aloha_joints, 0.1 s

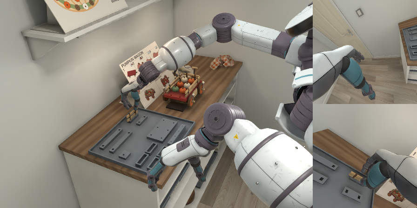R joints 124 17 -115 78 65 -54 75, 903 35 93, 0 0 -100, 100 2 0, 19, tips 21 39 153, 33 77 155, 9 78 155. L joints 127 118 -83 144 69 -85 58, 378 538 269, 1 0 -100, -83 -56 -1, 119, tips 21 14 152, 30 -130 154, 6 -130 154. Torso joints 460. Base. Camera 120 1052 897, 44 -72 -53, -87 -49 -6
[2.220, 2.064, -1.441, 2.510, 1.212, -1.491, 1.009, 1.00, 0.021, 0.014, 0.152, 0.030, -0.130, 0.154, 0.006, -0.130, 0.154, 2.163, 0.292, -2.015, 1.364, 1.136, -0.940, 1.310, 0.16, 0.021, 0.039, 0.153, 0.033, 0.077, 0.155, 0.009, 0.078, 0.155, 0.460, 0.000, 0.000, 0.000]

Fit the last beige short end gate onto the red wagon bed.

[2.220, 2.064, -1.440, 2.510, 1.212, -1.492, 1.009, 1.00, 0.021, 0.014, 0.152, 0.030, -0.130, 0.154, 0.006, -0.130, 0.154, 2.137, 0.282, -2.021, 1.342, 1.117, -0.924, 1.316, 0.12, 0.021, 0.042, 0.153, 0.033, 0.074, 0.155, 0.009, 0.075, 0.155, 0.460, 0.000, 0.000, 0.000]
